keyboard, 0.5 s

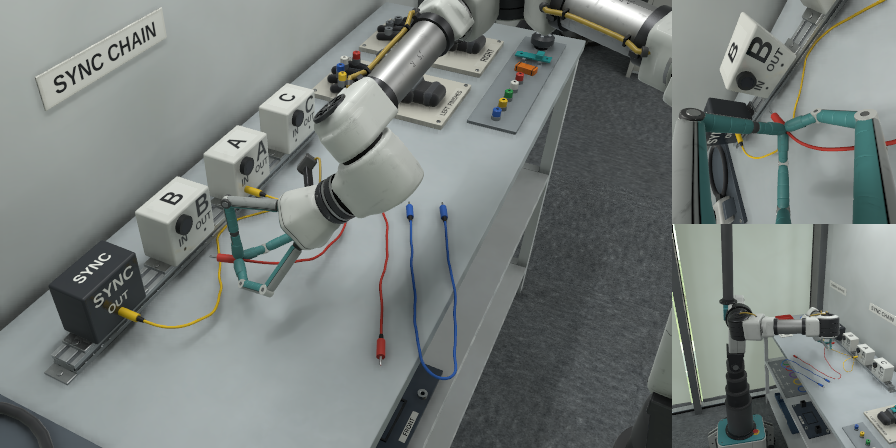R -152 665 711, -72 67 16, 64 74 -21, 1, tips 0 -4 165, 8 3 168, -8 3 168. Base. Camera 714, 0 64 77, 100 0 0

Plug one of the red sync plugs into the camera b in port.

> a23 f15 w13 e7 j1 x1
